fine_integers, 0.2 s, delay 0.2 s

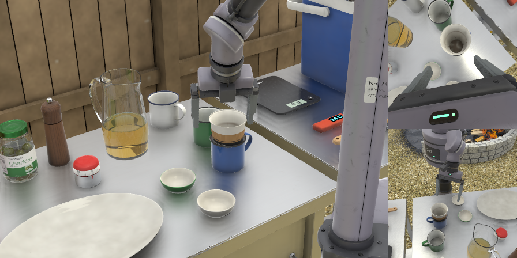R 486 395 1071, 33 10 -94, 28 -96 0, 110. Camera -698 208 1708, 86 18 -48, 19 -98 -3
48613,39467,107097,-30113,-4339,-5330,11000

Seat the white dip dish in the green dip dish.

39887,39314,104809,-30352,-3988,-4796,11000
